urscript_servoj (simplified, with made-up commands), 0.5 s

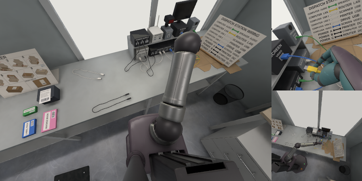R joints 20 57 -19 71 -20 -7 103, 740 -385 182, 80 9 -59, 11 -99 0, 3, tips 16 34 124, 16 59 125, 7 45 63, -10 43 55, -22 42 51. Torso joints 683. Base. Head -6 61. Camera 8 145 751, 48 -5 -87, -11 -99 0
servoj([0.3476, 0.9866, -0.3310, 1.2329, -0.3506, -0.1275, 1.7937])
rq_move(246)
set_thumb([0.016, 0.034, 0.124])
set_index([0.016, 0.059, 0.125])
set_middle([0.007, 0.045, 0.063])
set_ring([-0.010, 0.043, 0.055])
set_little([-0.022, 0.042, 0.051])
set_torso([0.683])
set_base([0.000, 0.000, 0.0000])
set_head([-0.1110, 1.0609])

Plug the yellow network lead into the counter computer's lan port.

servoj([0.1834, 1.2551, -0.4205, 1.0344, -0.2744, 0.0068, 1.7619])
rq_move(255)
set_thumb([0.017, 0.044, 0.121])
set_index([0.018, 0.048, 0.122])
